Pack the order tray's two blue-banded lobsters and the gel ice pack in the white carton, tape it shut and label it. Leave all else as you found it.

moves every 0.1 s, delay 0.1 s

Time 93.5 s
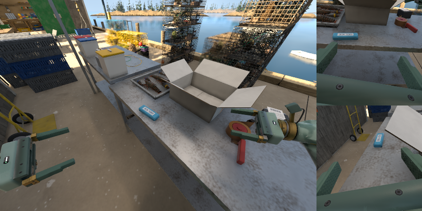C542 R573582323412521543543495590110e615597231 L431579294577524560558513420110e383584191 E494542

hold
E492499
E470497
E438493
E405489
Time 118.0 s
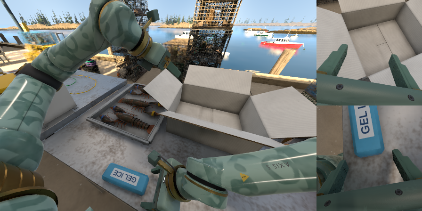C538 R493604281445582516528500596081e587528263 L510535348563564544557500418076e412533326 E531538

hold
hold
hold
hold
R486501504
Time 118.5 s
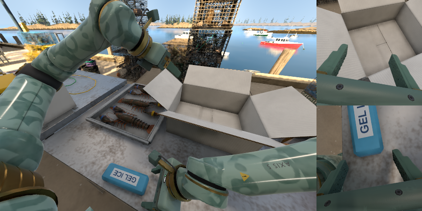C538 R493604281445582516528500596081e587528263 L510535348563564544557500418076e412533326 E531538

R472502508
R467503509
R468503509
R471503508e471504511
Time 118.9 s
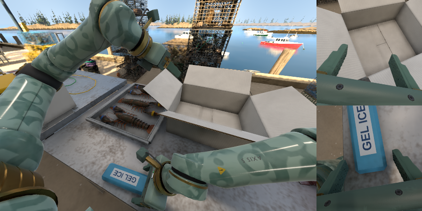C538 R484605284445582516528500596081e579531267 L510535348563564544557500418076e412533326 E531538

R474503507
R476504507
R479504506
R488502504
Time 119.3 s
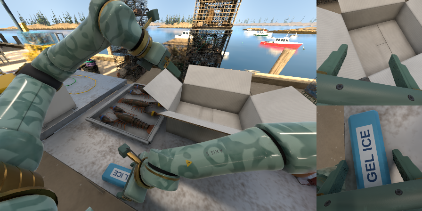C538 R472607287445582516528500596081e567533271 L510535348563564544557500418076e412533326 E531538

hold
hold
R500499499500500500495
hold
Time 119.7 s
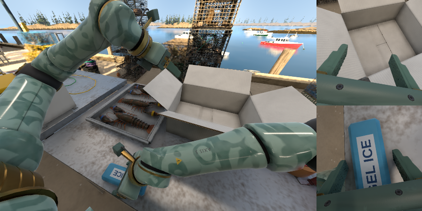C538 R469608288445582516528500596081e564534272 L510535348563564544557500418076e412533326 E531538

hold
hold
hold
R500500500500500500495
hold
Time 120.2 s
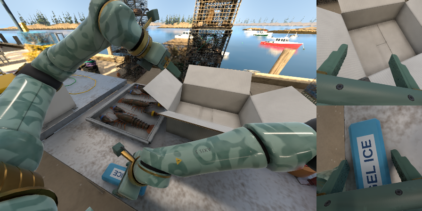C538 R469608288445582516528500596071e564534272 L510535348563564544557500418076e412533326 E531538

R500500499500500500495
hold
R500499499500500500495
R500499500
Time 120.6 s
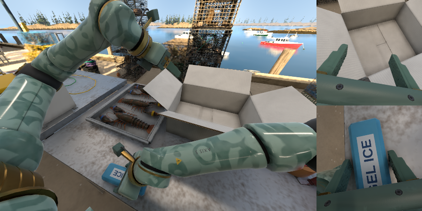C538 R469608288445582516528500596066e564534272 L510535348563564544557500418076e412533326 E531538

R500499500500500500495
hold
R500500499500500500495
hold
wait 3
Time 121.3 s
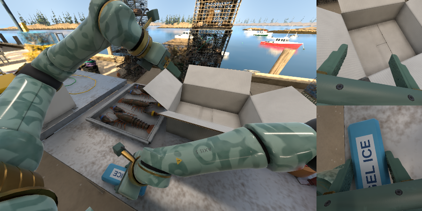C538 R469608288445582516528500596056e564534272 L510535348563564544557500418076e412533326 E531538

R500485500
R500470500
R500461500
R500458500
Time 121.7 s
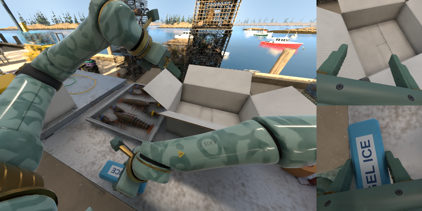C538 R469600288445582516528501596056e565530271 L510535348563564544557500418076e412533326 E531538

R500455500
R500453500501500500500
R500453500
R499453500500500500500
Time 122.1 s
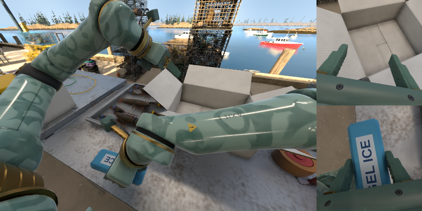C538 R469580288445582516528500596056e568519268 L510535348563564544557500418076e412533326 E531538

R499454501
R500457501
R500473500
R500490500
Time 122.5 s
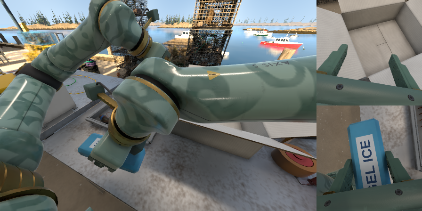C538 R469561289445582516528500596056e569511265 L510535348563564544557500418076e412533326 E531538

hold
hold
R513482507503502499500 L475499500500495500500
R527464515505503498500 L450499501500490500500
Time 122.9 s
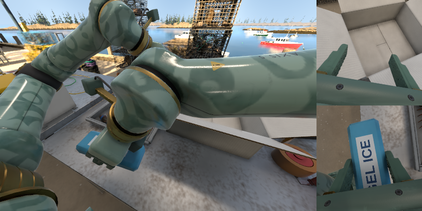C538 R469560289445582516528500596056e569510264 L509535348562564544558500419076e412533326 E531538

R533459518506503497500 L440498501500489500500
R536463520507503497500 L445499502500490500500
R540471524507502497500 L466501501500493500500
R544480527506502498500e523494484 L488500500
